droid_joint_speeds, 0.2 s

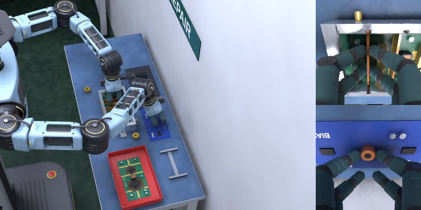R joints 87 21 -97 71 75 -69 -36, 623 -93 823, 33 1 -95, -1 100 0, 19, tips 18 -18 131, 19 17 131, -19 14 131, -19 -14 131. L joints 88 24 -95 94 -93 84 -20, 465 50 830, 0 0 -100, 0 -100 0, 1, tips 19 7 130, 19 -10 131, -19 -9 131, -19 8 130. Torso joints 606. Base. Camera 254 -1244 2349, 19 61 -77, 96 -26 3

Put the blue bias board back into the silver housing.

[0.00, 0.00, 0.00, 0.00, 0.00, 0.00, 0.00, 0.98, -0.001, 0.031, -0.007, 0.000, -0.036, -0.012, 0.000, -0.022, -0.013, 0.000, 0.022, -0.013, 0.06, 0.01, 0.05, 0.02, 0.06, 0.07, 0.00, 0.96, 0.000, 0.000, 0.000, 0.000, 0.000, 0.000, 0.000, 0.000, 0.000, 0.000, 0.000, 0.000, 0.000, 0.000, 0.000, 0.00]
